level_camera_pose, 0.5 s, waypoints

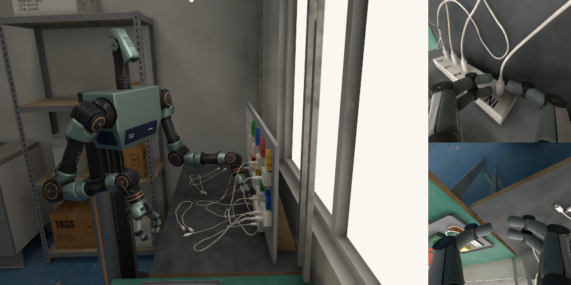R -253 647 1033, 34 93 -15, 41 0 91, 22, tips 0 -20 130, 12 19 130, -12 19 131. L 140 691 1358, 25 78 -57, 0 59 81, 20, tips 0 19 129, 12 -18 130, -12 -18 130. Base. Camera 740, -1 27 96, 100 3 0
R437662508534593485541500591022t500500500i500500500m500500500 L535673590525578443500559581020t500500500i500500500m500500500 B500500500

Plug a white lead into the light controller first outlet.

L531671591526578443501559581022t500501500i500499501m500499500
